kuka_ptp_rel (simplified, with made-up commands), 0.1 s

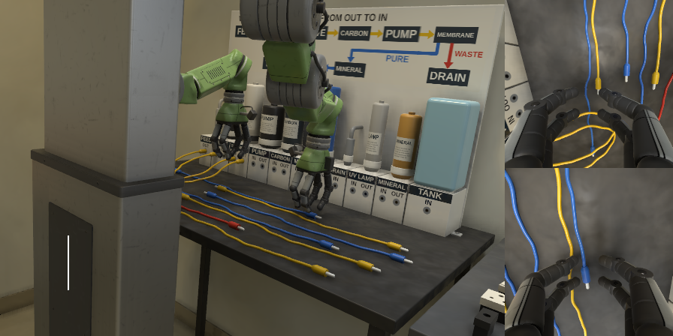R joints -22 -18 58 45 33 -102 59, 443 -50 32, 0 2 -100, 99 -11 0, 29, tips 19 -22 147, 18 22 146, -18 22 147, -18 -22 146. L joints 7 -12 32 89 128 140 114, 436 236 111, 0 -2 -100, -100 9 0, 28, tips 19 22 147, 18 -22 146, -18 -22 146, -18 22 146. Torso joints 843. Base. Camera -499 -633 351, 75 63 -21, 65 -75 9

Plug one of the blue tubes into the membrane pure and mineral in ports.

R: PTP_REL {A1 -0.01, A2 0.19, A3 -0.34, A4 -0.17, A5 -0.19, A6 0.44, A7 -0.20}
R: GRIP(28.4)
L: GRIP(28.4)
